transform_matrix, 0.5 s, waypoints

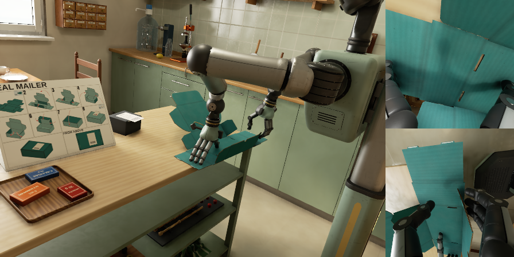R 424 -175 886, 20 6 -98, -98 2 -20, 60, tips 0 -40 144, 23 38 146, 0 38 147, -23 41 147. L 479 146 818, 1 2 -100, 19 -98 -2, 126, tips 0 103 125, 23 -102 129, 0 -102 128, -23 -102 128. Base. Camera -185 1118 1380, 58 -74 -35, -75 -65 12
right matrix: -0.008 -0.980 0.199 0.424 -0.998 0.021 0.064 -0.175 -0.067 -0.198 -0.978 0.886; gripper: 0.060; thumb: 0.000 -0.040 0.144; index: 0.023 0.038 0.146; middle: 0.000 0.038 0.147; ring: -0.023 0.041 0.147
left matrix: 0.981 0.193 0.010 0.479 0.193 -0.981 0.021 0.146 0.014 -0.019 -1.000 0.818; gripper: 0.126; thumb: 0.000 0.103 0.125; index: 0.023 -0.102 0.129; middle: 0.000 -0.102 0.128; ring: -0.023 -0.102 0.128
base: 0.000 0.000 0.000

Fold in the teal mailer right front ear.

right matrix: -0.008 -0.975 0.223 0.464 -0.998 0.022 0.064 -0.110 -0.067 -0.222 -0.973 0.895; thumb: 0.000 -0.040 0.145; middle: 0.000 0.037 0.147; ring: -0.023 0.038 0.147
left matrix: 0.983 0.182 0.000 0.478 0.182 -0.982 0.052 0.148 0.010 -0.051 -0.999 0.810; thumb: 0.000 0.094 0.133; index: 0.023 -0.102 0.128
base: 0.000 0.000 -0.001
